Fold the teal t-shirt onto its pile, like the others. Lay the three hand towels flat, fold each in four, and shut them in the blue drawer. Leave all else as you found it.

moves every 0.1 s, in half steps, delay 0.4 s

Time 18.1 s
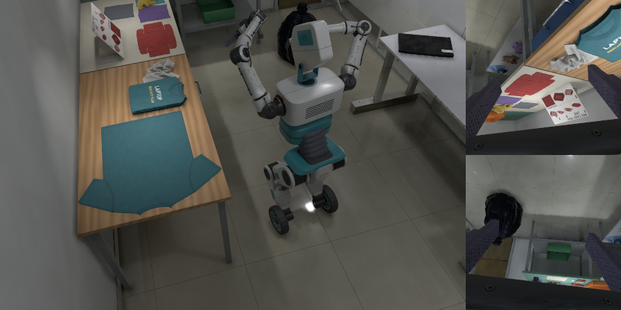C549 R582836761489574566401500484128e667789722 L484810743441572537446500416128e498773649

B525502578
B526502581
B527502582
B527502583
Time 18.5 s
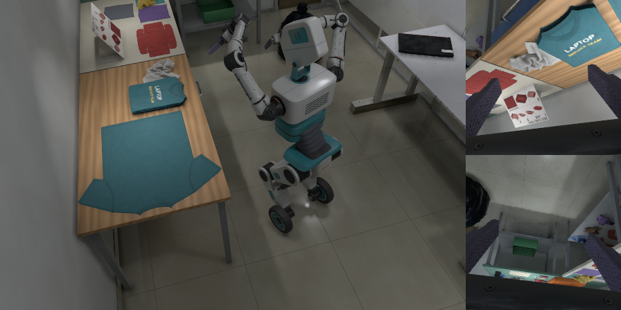C549 R549836764475574562407500463128e640789744 L456810726435572524465500406128e491773637

B527502584
L500500497 B527502584
B527502583
B526502583
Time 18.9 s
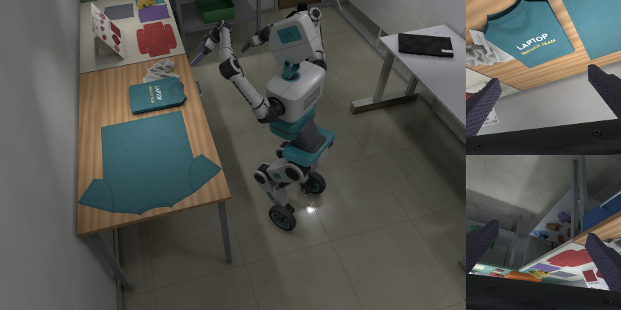C549 R510836760461574554419500441128e604789762 L430810699431572507490500401128e486773622

B526502582
B526502580
B525502577
B524502574
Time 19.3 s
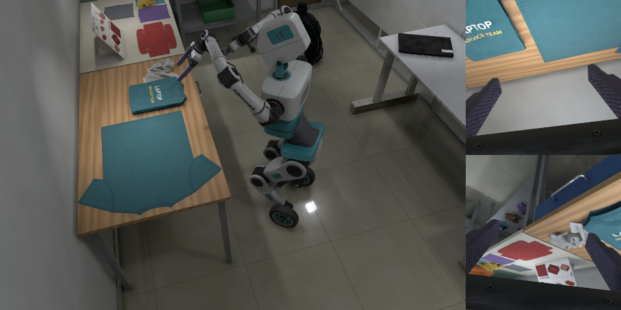C549 R468836742447574541439500421128e553789772 L409811661432572487519500402128e485773601

B523501571
B522501568
L500500503 B520501564
B519501560
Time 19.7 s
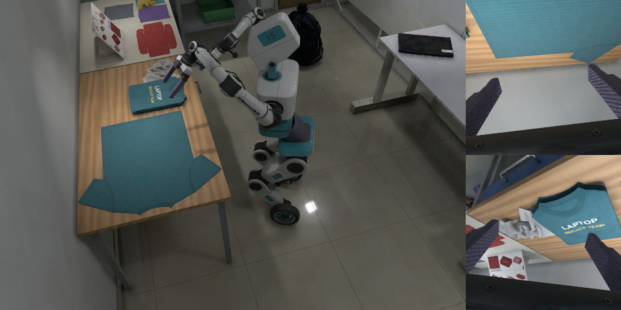C549 R442836722440574529457500410128e523789770 L401811630436572473539500408128e487773589

B518501555
B516501550
R501500502 B514501544
R501500502 B512501538
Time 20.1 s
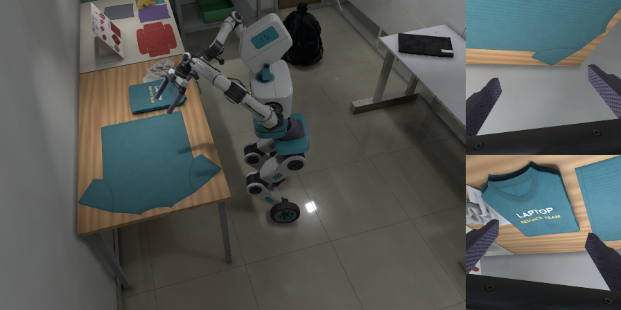C549 R419836695435574514479500402128e483789758 L400811596444572459559500419128e494773575

B511500533
B509500527
R501500502 L500500503 B506500520
B504500514
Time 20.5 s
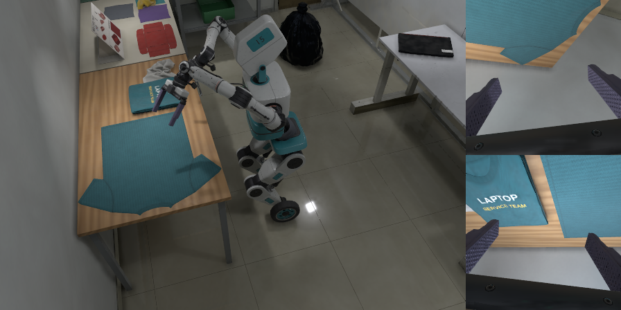C549 R409836676433574505493500400128e463789747 L403811576450572452569500428128e499773567

L500498503 B503500508
R500500503
hold
hold
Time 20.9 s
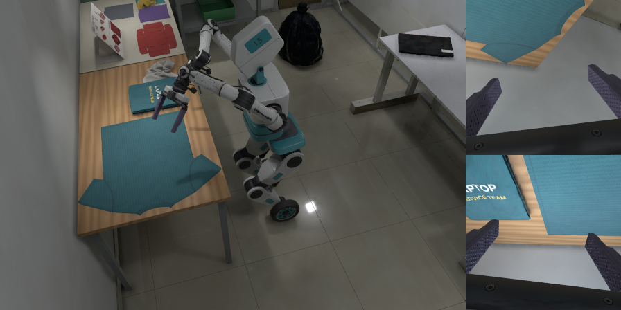C549 R405836667433574501499500400128e455789742 L405811567453572449574500432128e501773565

hold
R499500498
hold
hold
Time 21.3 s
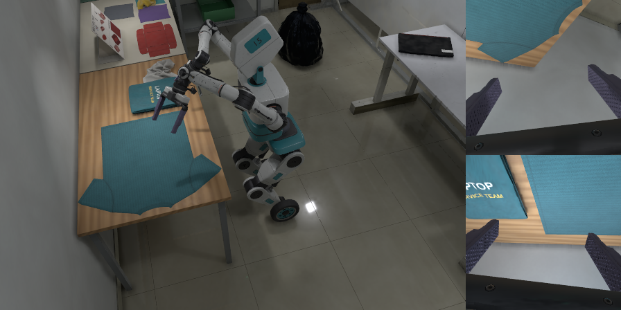C549 R404836667433574500500500400128e454789741 L406810566454572448574500433128e502773564

R495502506497508495496 L518502502498512494496
R489504513491516491491 L537504503498526487491
R489504513490518490500 L544506503497530485500
R489506515490518490496 L542512504497530485487
R489508515492518489500 L541514505498530484500
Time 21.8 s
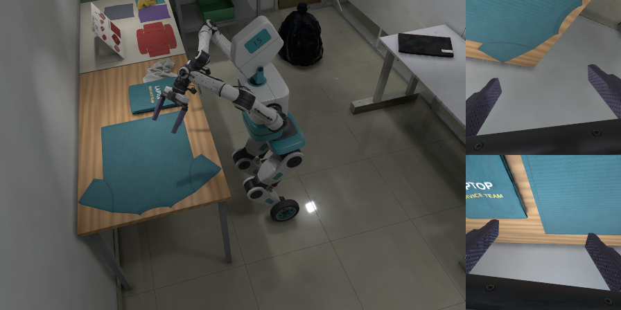C549 R404836666433574500500500400128e454789741 L406810566454572448574500433128e502773564

R489508513493518490496 L540514504498528484497
R491510511491518491500 L540518504498528484500e530508469
R489512513490518490496 L538520505498528484495
R489512513490518490500 L537522503497530485500
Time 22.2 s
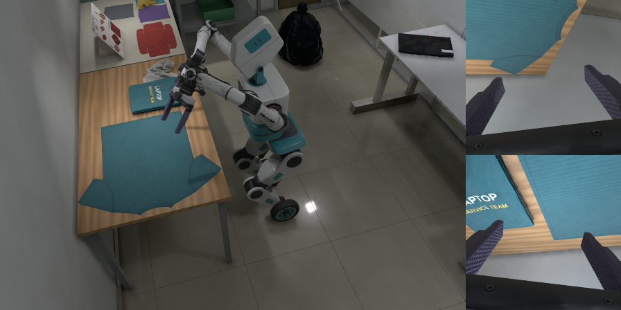C549 R402837669439579503487494401115e453790741 L414812567451576457558491419115e509773555

R493514510490516490496 L535526505497530485496
R493516510493516490500 L534526503498528484500
R493516510493518490496 L535528505498528484496
R494518509490518490500 L532530504497530485500
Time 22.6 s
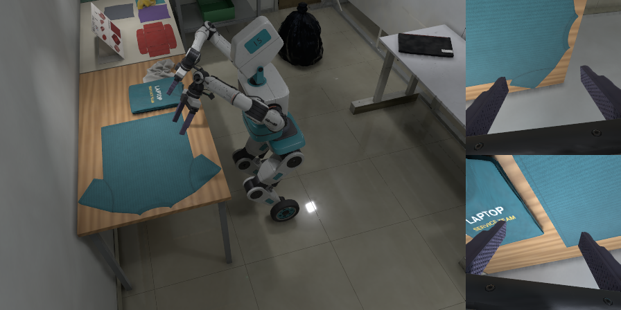C549 R400839672446584506473489404107e452792741 L423816568451581466538485409107e516776548

R494518509490518490495 L531530502497530485496
R493518510490518490500 L530532504497528485500e512514479
R494520509490518490496 L530534504498528484496e512514482
R496522508491518491500 L530536504498528484500
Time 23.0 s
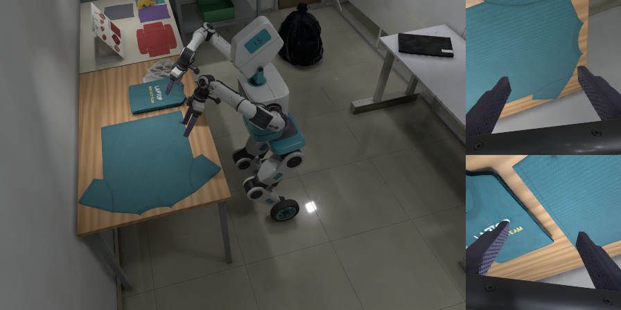C549 R398842674454588507459486410099e450794741 L430821569454585475514480403099e520780540

R495522506493518490496 L527538503497530485495
R496522505492516489500 L525538504497530485500
R497522507490516490496 L524536503497528485496
R497522507490518490500e499506506 L522538504497528485500
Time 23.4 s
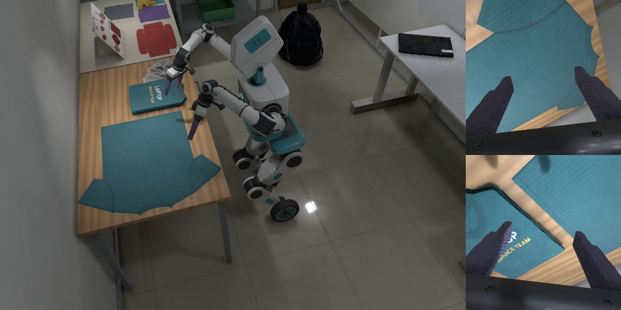C549 R396846676462592506446483418090e449796742 L437828570459590483489477403091e523784535

R497524507490518490496 L521540502498530484496
R498524504491518491500 L521540502498530484500
R498526504490518490496 L520540503497528485496
R500526503490518490500 L517540503497528485500
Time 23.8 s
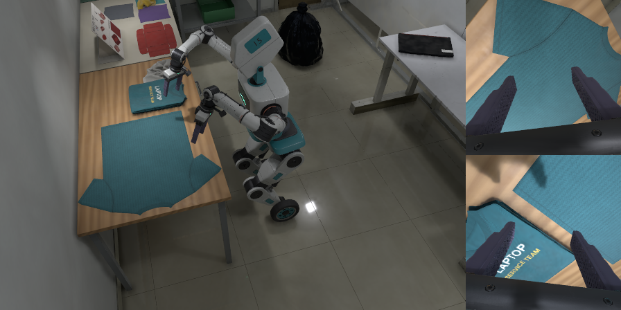C549 R396851678470595504434483426082e447799742 L443837570466594490466477409082e523789531

R501526504490518490495 L516542501497530485496e490510497
R500526503492518489500 L514542502497530485500
R500526503493516490494 L512542504497530485494
R502530503496516491500 L511544502498528487500
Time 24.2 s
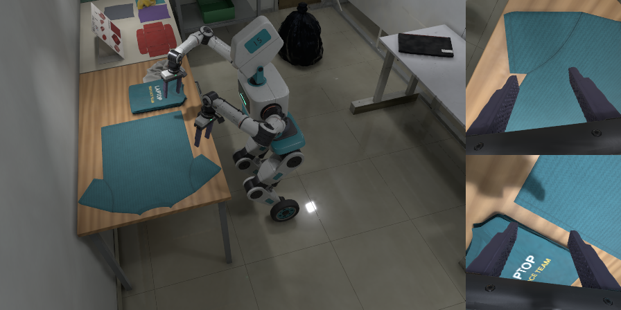C549 R395857679478598501423483438074e447801743 L447845571476597494444481420074e522793529

R503532505499518491495 L510548503500528490494
R502536503501518492500 L508554501501528492500
R501542504501516492494 L508560501501528492494
R501548504501516492500 L507564503499528491500e487520495
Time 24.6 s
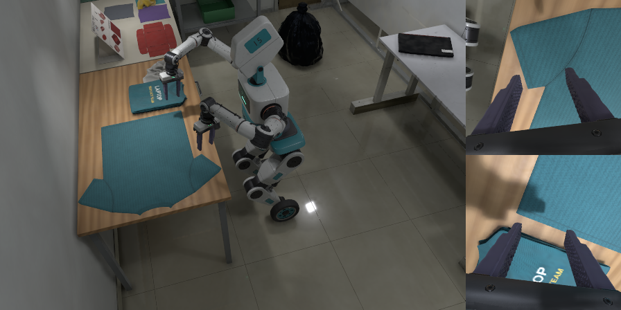C549 R395863679486599497415487450063e446804744 L451855571486599497425487435064e519796528

R502550503501516492494 L507566503499528491494e484516499
R501552502501516492500 L506568501501528492500
R501548502501516492500 L504566499501526492500
R501530502499510496500e497502495 L503540500499516496500
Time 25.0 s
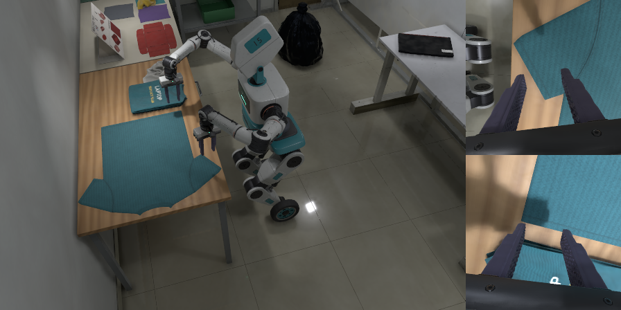C549 R396871680493600499408493461052e444807743 L453867572493600499412493453052e516801526

Re500498500 L501512502
L500500500500500500500
R502500499500500500500
hold
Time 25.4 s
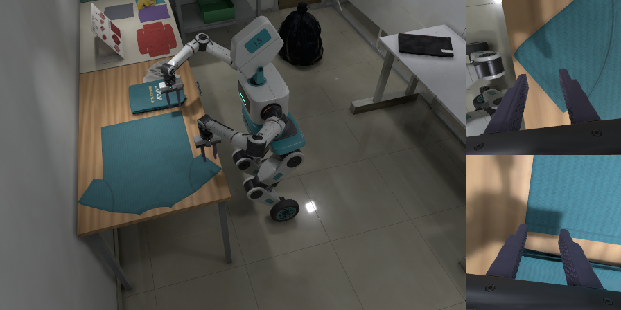C549 R396882681499600500404499473046e441811741 L454881572500600500404500473046e512806525

R500504500 L500502500
R498516501 L499516498
R496532501 L499532498
R497538502 L499536498
